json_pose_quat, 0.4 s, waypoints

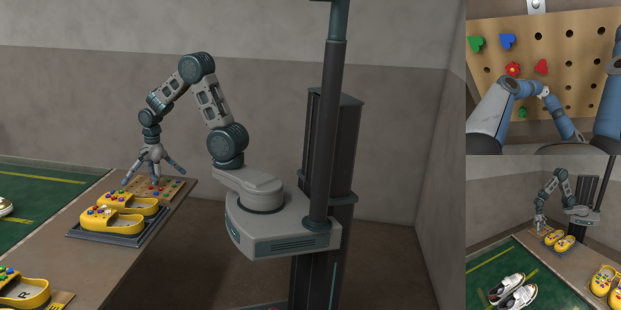R 375 -376 21, 0 0 -100, 21 -98 0, 10, tips 0 -14 157, 119 0 142, 0 15 157, -120 0 142. Base. Camera 451 1114 722, -24 -90 -37, -97 25 2
{"arm": {"position": [0.375, -0.376, 0.021], "rotation": [0.001, 0.994, 0.105, 0.000], "gripper": 0.010, "thumb": [0.000, -0.014, 0.157], "index": [0.119, 0.000, 0.142], "middle": [0.000, 0.015, 0.157], "ring": [-0.120, 0.000, 0.142]}, "base": [0.000, 0.000, 0.000]}

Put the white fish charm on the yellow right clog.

{"arm": {"position": [0.375, -0.376, 0.041], "gripper": 0.008, "thumb": [0.000, -0.012, 0.157], "index": [0.117, 0.000, 0.144], "middle": [0.000, 0.013, 0.157], "ring": [-0.120, 0.000, 0.141]}}
